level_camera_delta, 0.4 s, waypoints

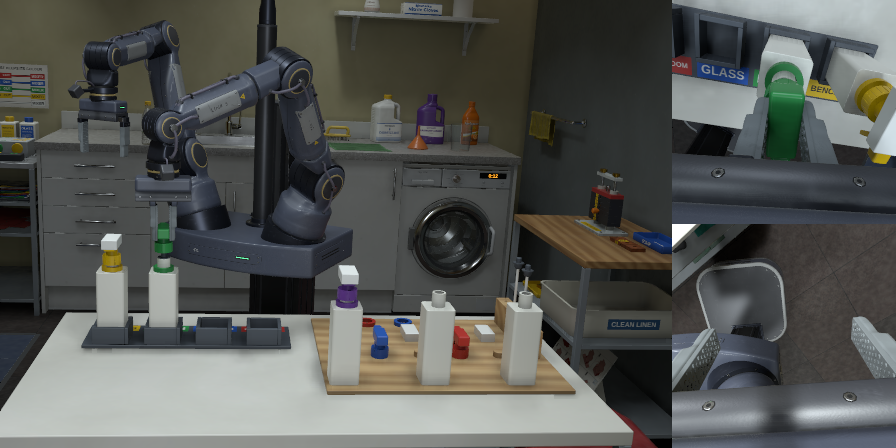R -553 279 1950, 0 100 0, -91 0 41, 110. L -336 399 1607, 0 100 0, -98 0 -20, 23. Base. Camera 635, 1 22 98, 100 -5 0

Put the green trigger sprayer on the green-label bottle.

R500500500 L500511500500500500477 B500500500
